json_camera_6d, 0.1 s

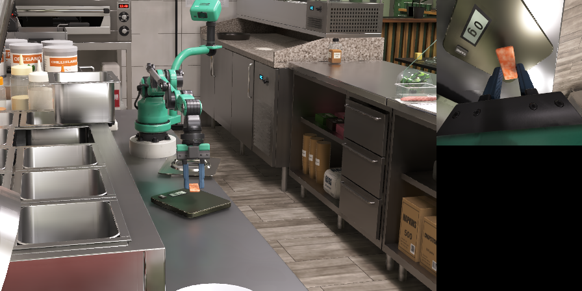R -57 90 1612, 3 100 2, 100 -3 9, 24. Camera 543, 2 -97 -24
{"arm": {"position": [-0.057, 0.090, 1.612], "rotation": [-0.089, -0.017, 0.996, 0.996, -0.032, 0.088], "gripper": 0.024}}

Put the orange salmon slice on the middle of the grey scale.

{"arm": {"position": [-0.057, 0.102, 1.612], "rotation": [-0.088, -0.017, 0.996, 0.996, -0.032, 0.088], "gripper": 0.023}}
